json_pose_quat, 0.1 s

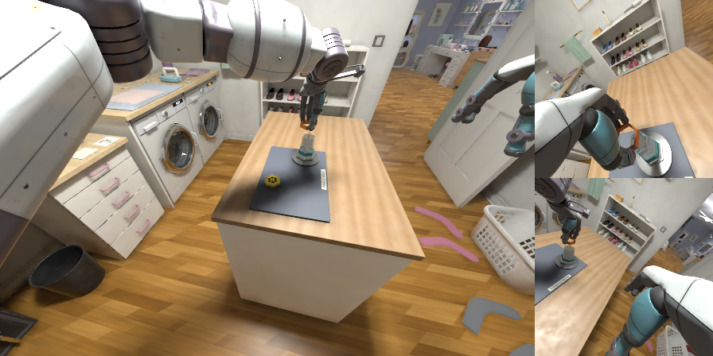R 648 -378 304, 0 0 -100, 100 0 0, 119, tips 21 -14 152, 30 130 154, 6 130 155. L 907 -39 186, -1 0 -100, -96 -27 1, 51, tips 22 -22 153, 34 -93 155, 10 -93 154. Camera 238 12 472, 74 12 -66, 16 -99 0
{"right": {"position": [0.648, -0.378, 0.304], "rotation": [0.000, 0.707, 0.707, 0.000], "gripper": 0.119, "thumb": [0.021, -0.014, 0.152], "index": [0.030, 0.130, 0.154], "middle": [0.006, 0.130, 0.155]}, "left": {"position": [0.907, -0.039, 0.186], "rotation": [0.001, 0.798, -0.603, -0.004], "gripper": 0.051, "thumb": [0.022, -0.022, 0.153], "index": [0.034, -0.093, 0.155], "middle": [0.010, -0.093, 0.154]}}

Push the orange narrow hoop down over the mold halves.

{"right": {"position": [0.647, -0.376, 0.305]}, "left": {"position": [0.911, -0.048, 0.167], "rotation": [-0.001, 0.801, -0.599, 0.000], "gripper": 0.036, "thumb": [0.023, -0.040, 0.150], "index": [0.032, -0.083, 0.152], "middle": [0.009, -0.084, 0.152]}}
